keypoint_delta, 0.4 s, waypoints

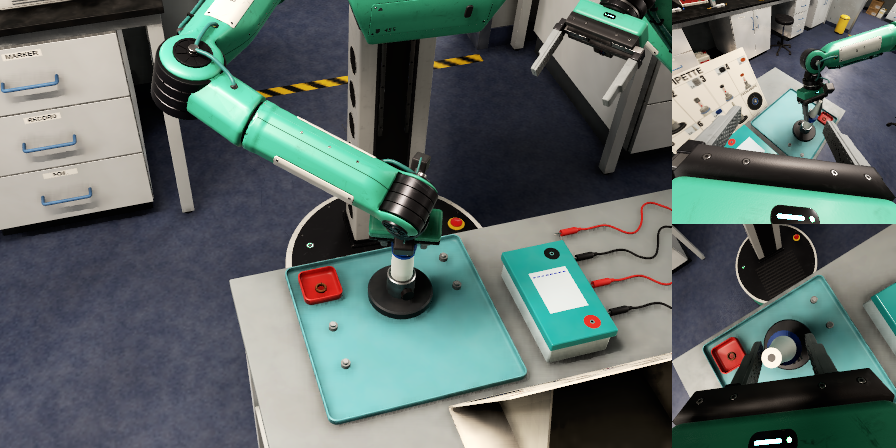R 114 1041 950, 6 88 47, 99 -1 -11, 55. L 355 769 1025, -56 49 -67, -75 3 66, 110. Camera 1191, 0 73 69, 100 0 0

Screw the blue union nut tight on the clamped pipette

R535500507442500443426500529 L500500501
